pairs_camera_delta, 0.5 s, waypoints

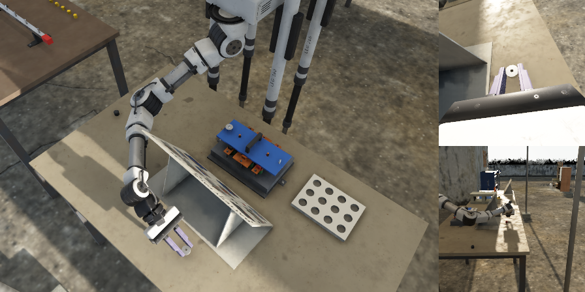R -103 306 1008, 63 77 14, -64 61 -47, 25. Base. Camera 1839, 3 -58 -81

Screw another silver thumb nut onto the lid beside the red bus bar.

position x=-63 y=-80 z=-55 rotation rx=+1.4 ry=-1.1 rz=+1.3 grip=-25 | base forward=+0 left=+0 turn_left=+0.0
